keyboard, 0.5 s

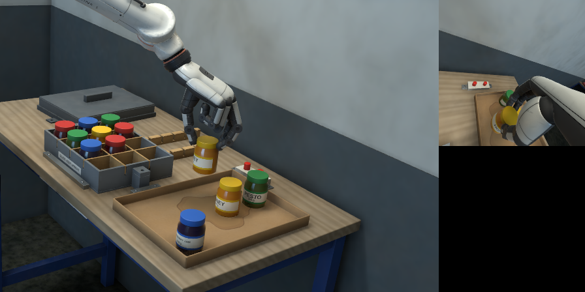R 36 536 1359, 3 100 0, 100 -3 -9, 43, tips 22 33 176, 34 98 178, 9 98 178, -14 60 80, -31 59 73. Base. Camera 690, 4 38 93, 99 -12 0

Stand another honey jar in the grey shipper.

> a75 r27 w64 x15
